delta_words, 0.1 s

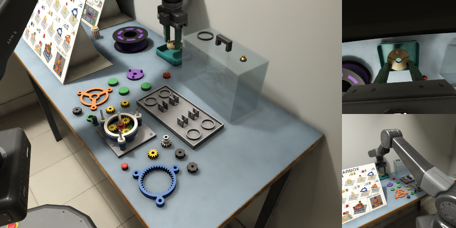R 0 500 927, -1 100 0, 63 0 -78, 48. Base. Camera 567, -1 68 73, 100 1 0

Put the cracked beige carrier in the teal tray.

R left 1 down 3 near 1 close 10 B500500500
